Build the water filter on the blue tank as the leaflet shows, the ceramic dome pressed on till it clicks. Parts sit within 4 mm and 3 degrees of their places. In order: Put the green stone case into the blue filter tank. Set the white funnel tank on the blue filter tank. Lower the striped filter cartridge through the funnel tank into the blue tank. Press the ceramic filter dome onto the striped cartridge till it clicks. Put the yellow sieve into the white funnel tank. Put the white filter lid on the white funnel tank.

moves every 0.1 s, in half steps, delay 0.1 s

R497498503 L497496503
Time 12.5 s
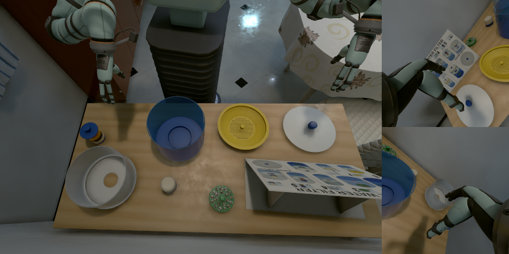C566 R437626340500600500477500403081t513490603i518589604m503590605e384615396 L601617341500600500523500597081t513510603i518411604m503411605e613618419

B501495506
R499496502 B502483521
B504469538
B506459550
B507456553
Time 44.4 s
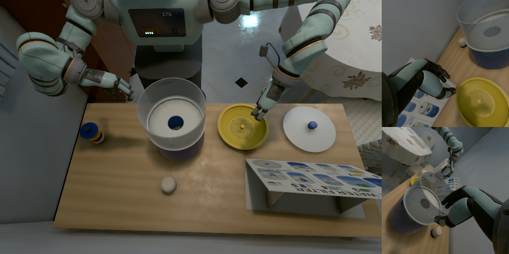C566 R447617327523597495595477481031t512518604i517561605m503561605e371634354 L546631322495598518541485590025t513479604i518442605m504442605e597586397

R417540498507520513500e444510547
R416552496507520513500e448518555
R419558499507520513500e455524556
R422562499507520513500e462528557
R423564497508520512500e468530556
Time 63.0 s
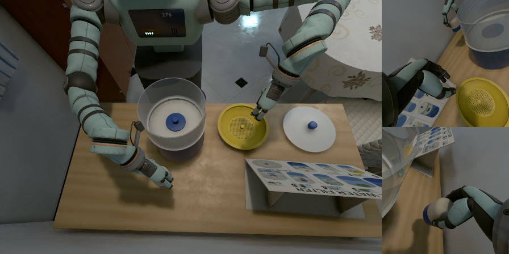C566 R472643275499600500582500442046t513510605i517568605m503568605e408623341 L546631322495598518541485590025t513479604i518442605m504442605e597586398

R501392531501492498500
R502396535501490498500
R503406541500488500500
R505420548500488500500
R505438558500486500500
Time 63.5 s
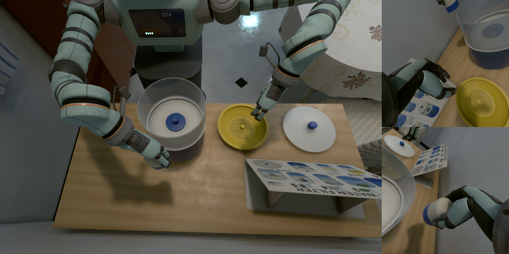C566 R474616284500600500587500450046t513510605i517568605m503568605e408608339 L546631322495598518541485590025t513479604i518442605m504442605e597586398

R507454567501482498500
R510468583501476498500
R512482597501472498500
R512498600502472501500
R513508595502474501500
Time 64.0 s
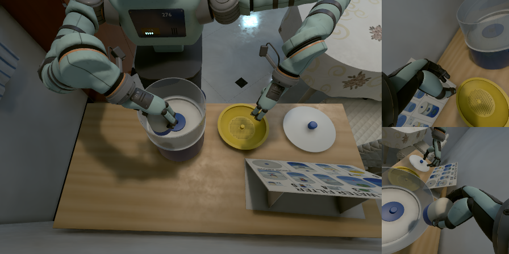C566 R477607305500600499595499469046t513510605i517568605m503568605e403605339 L546631322495598518541485590025t513479604i518442605m504442605e597586398

R512518581503478500500t502536489
R509528566503482500500
R504544547503486500500
R502560530503492500500e498560506
R500578516501496498500
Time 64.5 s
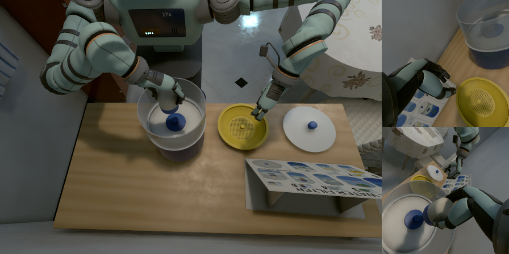C566 R480615322500600499599500485045t512510605i517568605m503568605e399611340 L546631322495598518541485590025t513479604i518442605m504442605e597586397

R499588507
R497574503
R499550502
R499524502
R497508503
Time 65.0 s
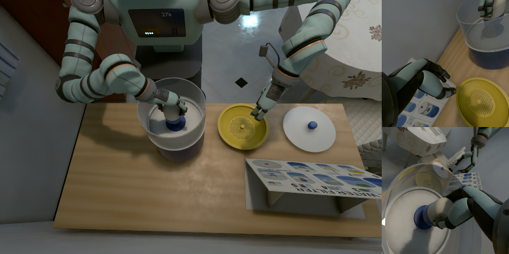C566 R480635323500600500599500486045t512510605i517568605m503568605e398628343 L546631322495598518541485590025t513479604i518442605m504442605e597586397

hold
hold
hold
R499504504497500497500
R499512504495500496500
R500518503495500496500e504530511
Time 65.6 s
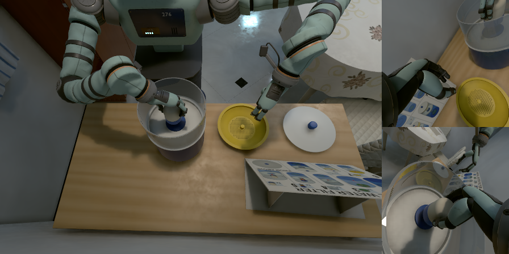C566 R480636324501600499599499486045t512510605i517568605m503568605e398630344 L546631322495598518541485590025t513479604i518442605m504442605e597586397

R499524502e506530512
R497524503e502524510
R497522503e502520507
R497520503
R497516503
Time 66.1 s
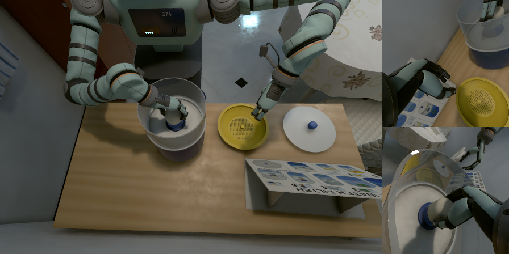C566 R481642324503600497599497486045t512510605i517568605m503568605e398637346 L546631322495598518541485590025t513479604i518442605m504442605e597586397

R497516503
R499520502
R497522500
hold
R496522499
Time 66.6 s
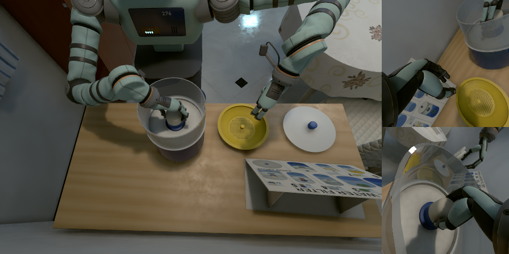C566 R481644324503600497599497486046t510510604i517568605m503568605e398639347 L546631322495598518541486590025t513479604i518442605m504442605e597586397

R496520499
R497508500
R497496500
R496486502
R496478502500500500500
R497474503
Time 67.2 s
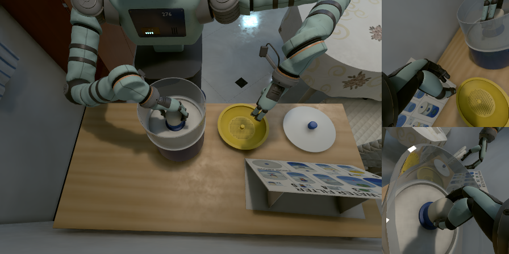C566 R481644324502600497599498486046t511510604i517568605m503568605e397637346 L546631322495598519541485590025t513479604i518442605m504442605e597586397

R498478506
R498486506
hold
R497492500
hold
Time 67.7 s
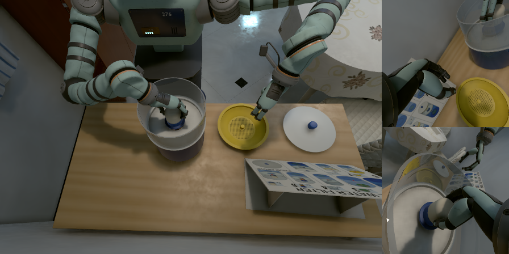C566 R481640324502600497599498486046t511510604i517568605m503568605e397635345 L546631322495598518541485590025t513479604i518442605m504442605e597586398

hold
hold
R497506503
R497518503e505524509
R499514502
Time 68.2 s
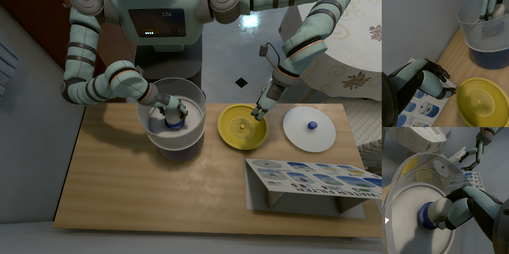C566 R480641324502600497599498486046t511510604i517568605m503568605e397635345 L546631322495598518541485590025t513479604i518442605m504442605e597586398

R499508502t502528494i500482497m500490498
Rt501510499i500494499m500497499
Rt500499500i500501500m500501500
Rt500499500m500501500
Rt500498500i500501500m500501500
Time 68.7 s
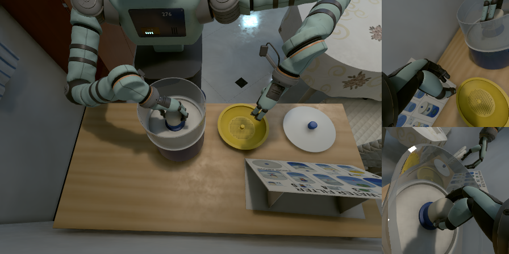C566 R481644324502600497599498486048t511509604i518569605m503569605e398638347 L546631322495598518541485590025t513479604i518442605m504442605e597586398

Rt500498500i500502500m500502500
Rt501494500i500505500m500505500
Rt501490500i500511500m500511500
Rt502493500i500508500m500508500
Ri500503500m500503500
R499494502t501500500 L497500503t500501500i500499500m500498500
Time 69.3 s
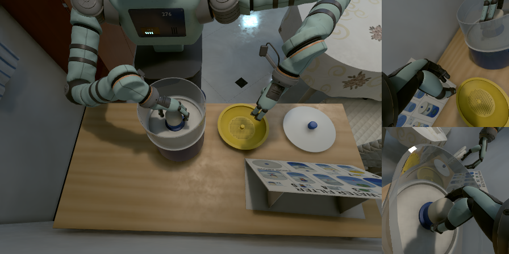C566 R480644324502600497599498486068t512499604i518580605m503579605e398638347 L546631322495598518541485590025t513479604i518442605m504442605e597586397

R497474503 L502516507498502499500
R497450503 L510536510496502499500
R500426503 L513556516491504498500
R499410502 L514572521490506497500
R490414500500502500500e503438484 L510582526490506497500
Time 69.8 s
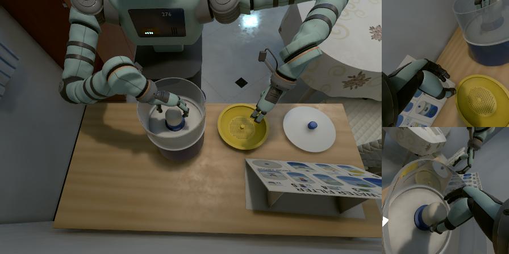C566 R481634324502600497599498486067t513499604i518579605m503579605e398630344 L548639323496599515543488589027t513480604i518441605m504440605e598586401

R480428497500506500500 L506588528490508497500
R465448490500510500500 L502588527490508497500
R450462483501514498500 L499586527490506497500
R434470480501520498500 L494582526488504498500
R421476483502526501500 L491574524490506497500
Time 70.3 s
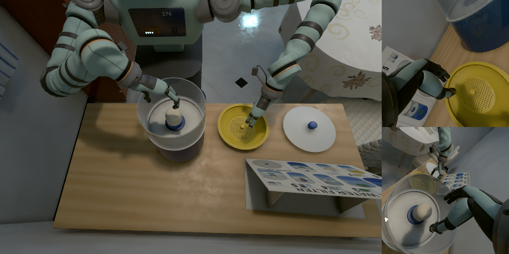C566 R475618322502600497598498481067t513499604i518579605m503579605e393617341 L551662329499600507548495587027t513480604i518441605m504440605e599588403

R409482486502530501500e432490520 L491556518494504498500
R400488487502532501500e426496528 L494536513496502499500
R397492491502532501500e420494536 L497518507
R396492501502534501500e419492543 L497504503
R397492510502534501500
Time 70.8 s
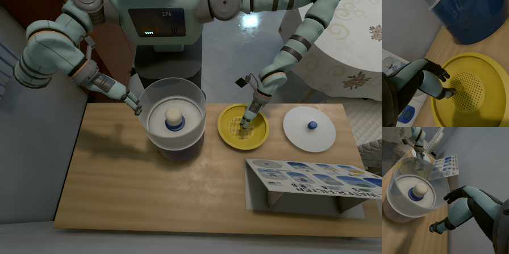C566 R449613317501600498588498453067t513499604i518579605m503579605e373613349 L549678334500600500551500586027t513480604i518441605m504440605e600593401

R398492515502532501500
R403494525502532501500
R411494531502530501500e436486564
R432494527503522500500
R455496521503514500500
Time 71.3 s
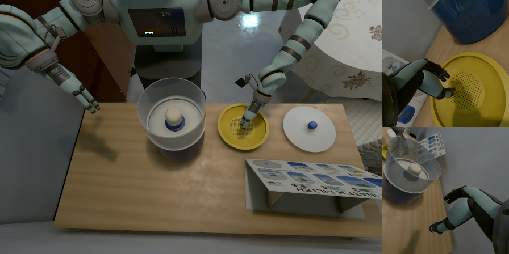C566 R422612322500600499569499428067t513499604i518579605m503579605e351610366 L549679334500600500551500586027t513480604i518441605m504440605e600593401

R477496512
R492496507502502501500
hold
hold
R499498502
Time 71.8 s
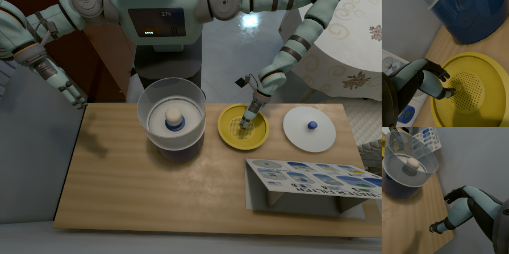C566 R416612325500600500564500423067t513499604i518579605m503579605e347608372 L549679334500600500551500586027t513480604i518441605m504440605e600593401

hold
L499506502
L500520500
L502532501
L502540501e499528479
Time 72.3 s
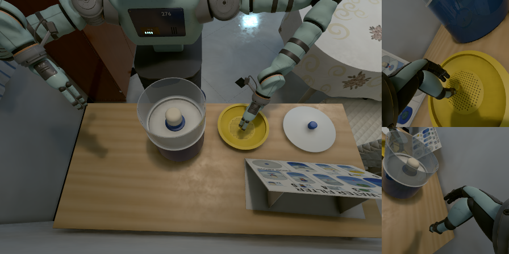C566 R416612325500600500564500423067t513499604i518579605m503579605e347608372 L549682333500600500551500586027t513480604i518441605m504440605e600595400

L497540503t500495500i500505500m500505500
L499534502
L500522503t500495500i500506500
Lt500496500i500506500m500505500
Lt500496500i500506500
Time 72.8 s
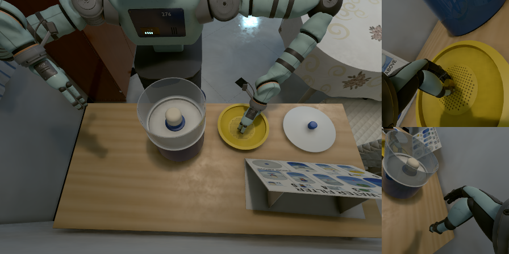C566 R416612324500600500564500423067t513499604i518579605m503579605e347608372 L549691334500600500551500586018t513476604i518446606m504445605e600601396

Lt500496500i500501500m500505500
L499498502t500501500m500505500
Lm500505500
Lt500494498i499506498m500500499
Lt501485496i499510497m500501498
Lt501482494i499511496m500502498
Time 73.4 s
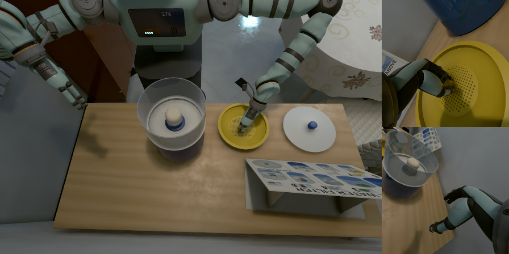C566 R416612325500600500564500423067t513499604i518579605m503579605e347608372 L549691334500600500551500586013t513475605i518449606m504451605e600602396

Lt502484495m500504499
hold
Lm500504498
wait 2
L500474503
L499448502
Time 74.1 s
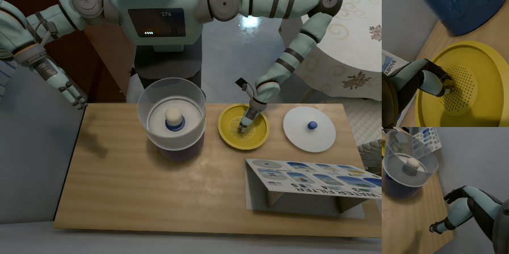C566 R416612325500600500564500423067t513499604i518579605m503579605e347608372 L549691334500600500551500586010t512473604i518450605m503450605e600602396

L494424498500502500500
L491406495t502484495i499511496
L489398494500502500500t502482494i499513496m501504499
L488396493t502480493i499514495m501505498
L489394491499502502500t502480492i499515494
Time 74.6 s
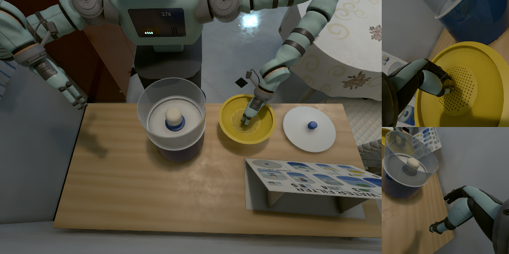C566 R416612325500600500564500423067t513499604i518579605m503579605e347608372 L548671332501600500552500585010t512473604i517449606m503450605e599589402

L489396491499504502500m500506497
L488396490
L488396490502502501500
L486396492502502501500
L486396492
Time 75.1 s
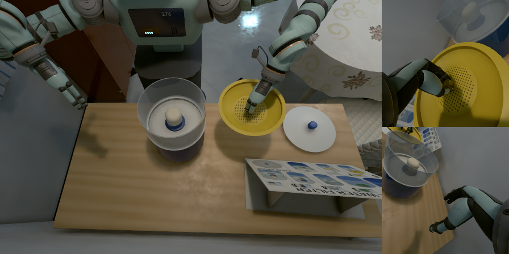C566 R416612325500600500564500423067t513499604i518579605m503579605e347608372 L545639329500600500555500584010t512472604i517449606m503450605e597582408

L483404489500504500500
L477414487
L469430481500506500500
L462446477500508500500
L450460473500510500500e491512428
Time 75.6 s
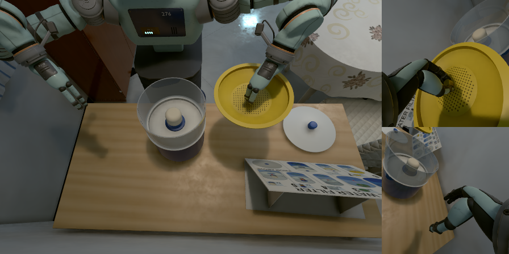C566 R416612325500600500564500423067t513499604i518579605m503579605e347608372 L538617325500600500558500581010t512472604i517449606m503450605e597583402

L434470470499512502500
L417480469499516502500
L406490473500518500500
L399494483500518500500
L395496493499518502500
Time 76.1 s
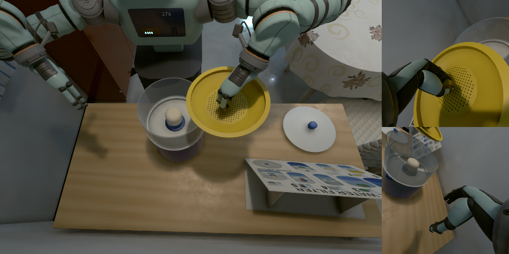C566 R416612324500600500564500423067t513499604i518579605m503579605e347608372 L517612316500600501569499572010t512472604i517449606m503450605e591586379

L397498504497518500500
L399498514497518500500
L403498525499518502500
L412500532500516503500
L433506529500512500500
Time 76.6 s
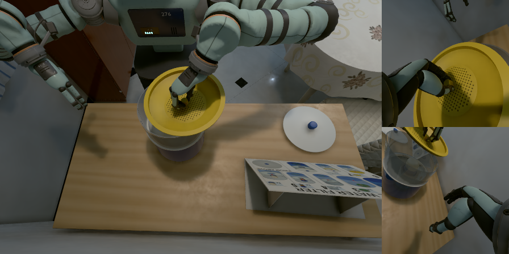C566 R416612325500600500564500423067t513499604i518579605m503579605e347608372 L489612319501600500580499560010t512472604i517449606m503450605e576587359

L457512522500508500500
L479524514
L495530506
L502520504
L503504503499500502500
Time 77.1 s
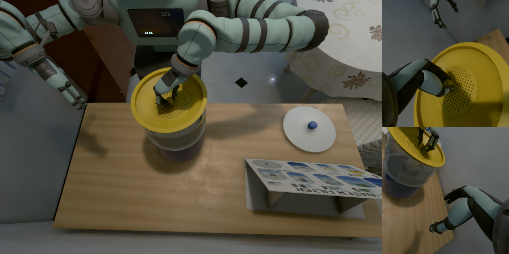C566 R415612325500600500564500423067t513499604i518579605m503579605e347608372 L481618323501600500583499556010t512472604i517449606m503450605e570588353

hold
L500498503
L500498503
hold
hold
L502504504502500504500
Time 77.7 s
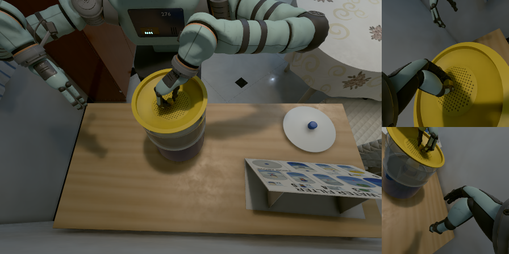C566 R415612325500600500564500423067t513499604i518579605m503579605e347608372 L481619323500600500583500556010t512472604i517449606m503450605e571589353

L502512507504500508500
L502518504503500505500
L503522503502500504500
L500522503
L500522503
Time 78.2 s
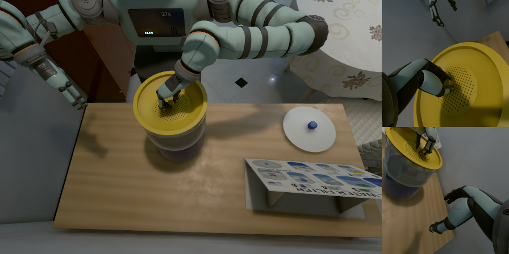C566 R416612325500600500564500423067t513499604i518579605m503579605e347608372 L481622323496600502583502556010t512472604i517449606m503450605e573593354

L500520503
L500518503
L500510503t501481493i500516494m500505498
hold
hold
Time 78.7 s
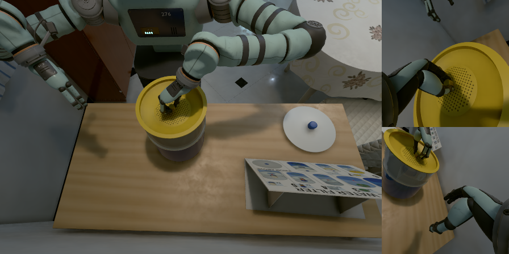C566 R416612325500600500564500423067t513499604i518579605m503579605e347608372 L481629323495600502583503556010t512472604i517449606m503450605e573596354

L502500501t501490497i500508497m501503499
Lt501500500i499500500m501500500
Lt500501500i500499500m500499500
Lt500501500i500499500m500498500
Lt500502500i500498500m500498500
Lt500502500i500498500m500497500
Lt500506500i500494499m500494500
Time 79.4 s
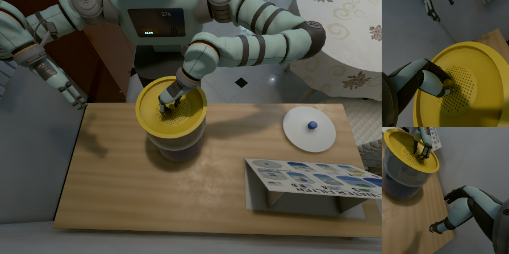C566 R416612325500600500564500423067t513499604i518579605m503579605e347608372 L481629323495600502583502556015t512475605i517446606m503448605e573596354

L500496503t500504500i501495499
Li501497500
hold
L500484503
L500460503t501500500
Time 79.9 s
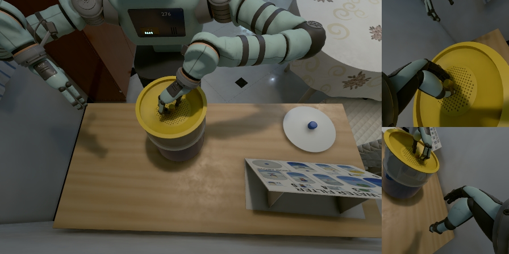C566 R416612325500600500564500423067t513499604i518579605m503579605e347608372 L481629323495600502583502556025t512479604i517442606m503443605e573596354

L504444501500498500500
L513438500500496500500
L533448494500488500500t500505500i500495500m500495501
L563468486500478500500t500509500i500491500m500491501
L585484484498470499500
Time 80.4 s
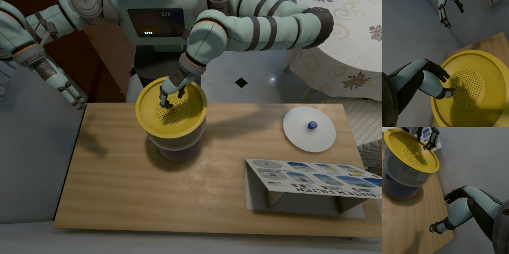C566 R415612325500600500564500423067t513499604i518579605m503579605e347608372 L486615322495600502579502561029t513481605i518439606m503440605e574589356

L597492481500466497500
L602496482501464498500
L602502485500462497500
L601512489500462497500
L600520491500462497500
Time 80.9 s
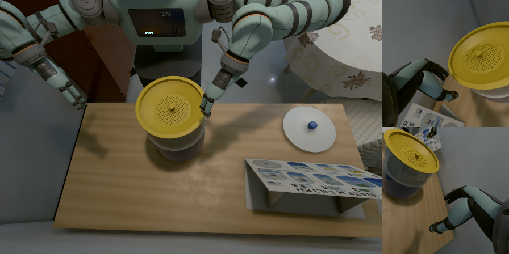C566 R416612325500600500564500423067t513499604i518579605m503579605e347608372 L513615316496600500554502584042t513488604i518433606m503434606e588587373

L600530493498462499500
L598540496500464497500
L595546500501464498500
L594550501500464497500
L594552504500464497500
